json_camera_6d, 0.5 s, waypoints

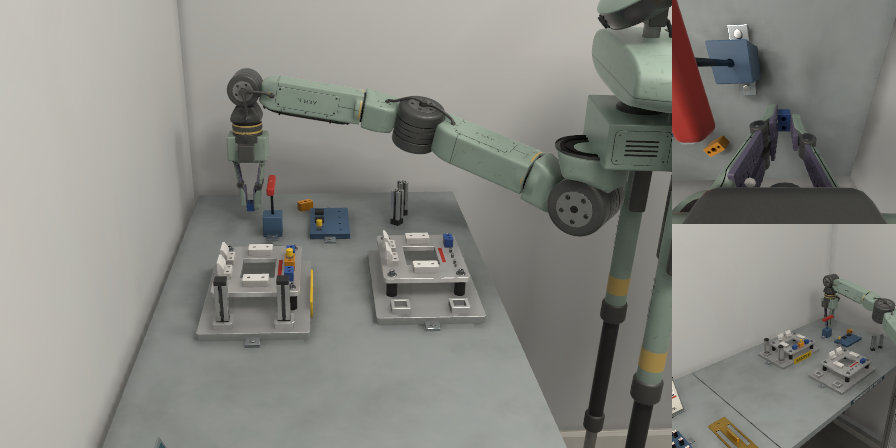R -186 -56 1658, 0 92 40, -100 -1 1, 15. Base. Camera 669, -1 -92 -40
{"arm": {"position": [-0.186, -0.056, 1.658], "rotation": [-0.014, 0.401, -0.916, -1.000, -0.006, 0.013], "gripper": 0.015}, "base": [0.000, 0.000, 0.000]}

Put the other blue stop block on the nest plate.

{"arm": {"position": [-0.137, -0.116, 1.666], "rotation": [-0.016, 0.402, -0.915, -1.000, -0.006, 0.014], "gripper": 0.000}, "base": [0.000, 0.000, 0.000]}
